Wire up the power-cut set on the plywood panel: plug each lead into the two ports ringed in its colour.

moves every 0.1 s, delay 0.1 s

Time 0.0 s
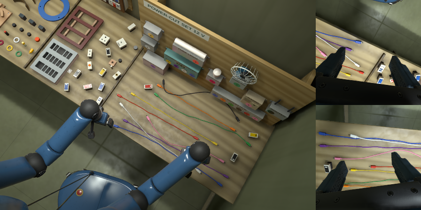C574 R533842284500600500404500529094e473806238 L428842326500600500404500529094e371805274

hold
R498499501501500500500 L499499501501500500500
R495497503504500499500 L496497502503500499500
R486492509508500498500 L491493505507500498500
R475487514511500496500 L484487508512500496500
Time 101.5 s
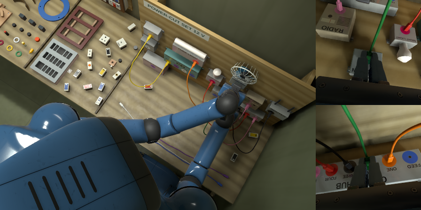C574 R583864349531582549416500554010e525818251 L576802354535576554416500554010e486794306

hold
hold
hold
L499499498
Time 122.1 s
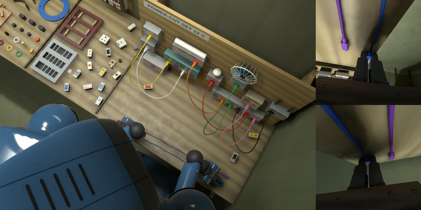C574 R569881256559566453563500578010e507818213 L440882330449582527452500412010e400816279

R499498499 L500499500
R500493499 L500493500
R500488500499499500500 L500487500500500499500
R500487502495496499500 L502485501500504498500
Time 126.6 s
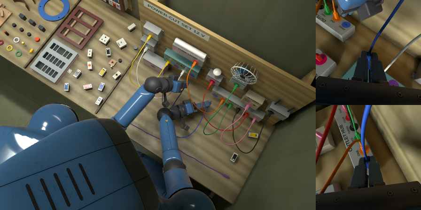C574 R558864354594517529478596514010e511813269 L528845373565571526427550547010e435819302

R508500514 L507499513
R508500512 L507500512
R507500511 L507499511
R506500510 L506500509
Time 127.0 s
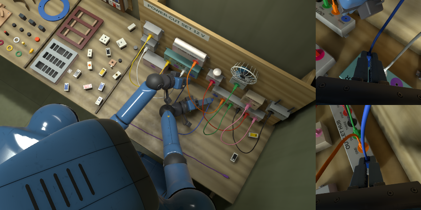C574 R561864359594517529479597514010e512809277 L531844378566570527428550547010e438818306

R506499509 L506499509
R506499509 L506499510
R506500512 L508499513
R509500515 L510499516
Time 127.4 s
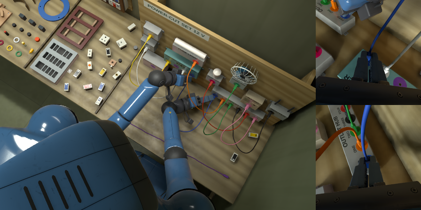C574 R563864362594517529478597514010e512805283 L532844380566571526427550547010e441817309

R510500518 L512500520
R512500520 L514500522
L513500520
R510500517 L512500518
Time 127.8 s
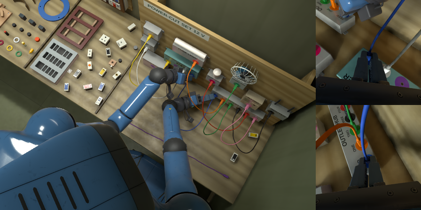C574 R564864363595517527479597514010e512798293 L533844381565572524427550547010e443816311

R507500512 L509500513
R503500506 L505500507
R500500501 L502500502
R498500497 L499500498
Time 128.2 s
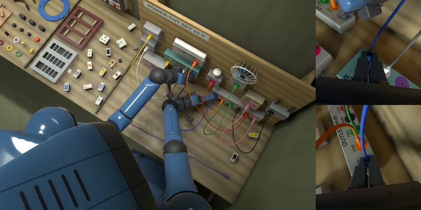C574 R564864363595517527479597514010e512804286 L533844381566571525427550547010e442816310

R498500498
hold
R498500499
hold
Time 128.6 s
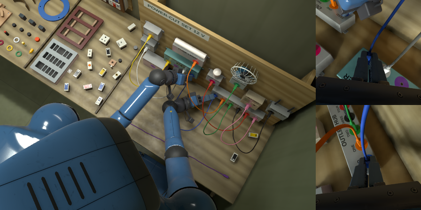C574 R564864363594517529478597514010e512807281 L533844381566570527428550547010e440817308

hold
R499499500 B500500500
R499499499
hold
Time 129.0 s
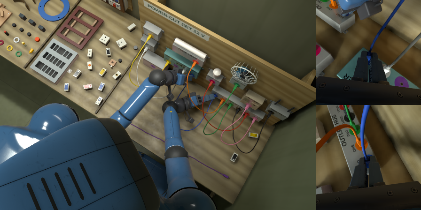C574 R564864363594517529478597514010e512807281 L533844381566570528428550547010e440817308

L499499499
hold
R499499499500500500514 L499499499500500500518
hold
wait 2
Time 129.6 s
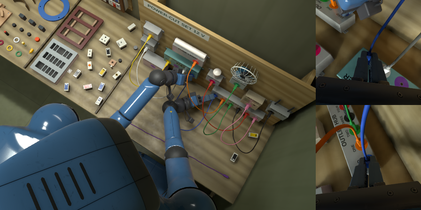C574 R564864363594517529478597514010e512807281 L533844381566570528428550547010e440817308

hold
hold
R496500499 L498497498
R489499496 L493493497
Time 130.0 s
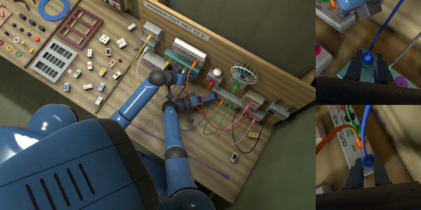C574 R563864363594517529478597514024e512807280 L533844381566570528428550547028e440817308

R483498491 L487489494500497501500
R479497486501501500500 L481486490500492503500
R477498476504503501500 L474487485499488505500
R476500464507505503500 L469491482498485506500
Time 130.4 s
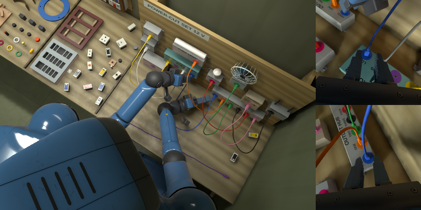C574 R555863358594517529478596516024e509811272 L526839378562572533422548541028e435819303

R478503456509508505500 L466497480498484506500
R482504452511510505500 L464501480498484506500
R487505452512511506500 L465504481498485506500
R492505455513512506500 L467505484498486505500
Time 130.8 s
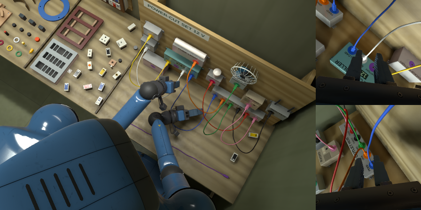C574 R547864341596520521475592530024e509816260 L513838370548577542412543522028e429820295

R496505459513513506500 L470506486498487505500
R500504462512513506500 L473506488498488505500
R503504465512513506500 L474507489498488505500
R506505468513513505500 L475507490498488506500
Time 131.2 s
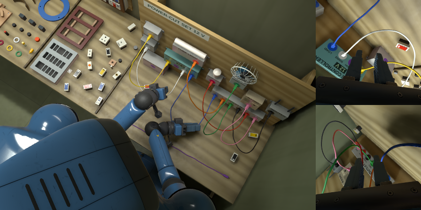C574 R544866323596526508474582551024e511819249 L499840364533581548407536503028e421820289

R509504470512513505500 L477507491499488506500
R511504472512513505500 L478507493499488505500
R513503473512513505500 L479508493499488505500
R514503475511514505500 L480509493499489506500
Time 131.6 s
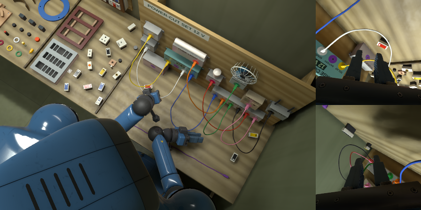C574 R548868309594533495480568570024e513820241 L489843360517584551405529485028e417820286

R516503476511514504500 L480509492500488506500
R517503478512513503500 L481510492500488506500
R518503478512513503500 L481511492500488506500
R519502479511514504500 L482511492500488506500
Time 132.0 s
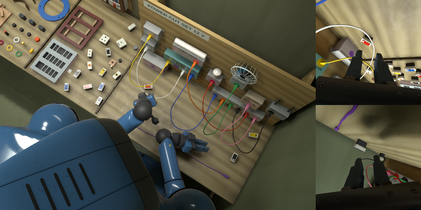C574 R556870297589542482494551586024e516820232 L479848357498585552408519466028e414819285

R519502480511514503500 L482512491501487506500
R518502479512514503500 L482513491501487506500
R518501480512513502500 L482514490500488506500
R518501479512513502500 L482515488500487506500
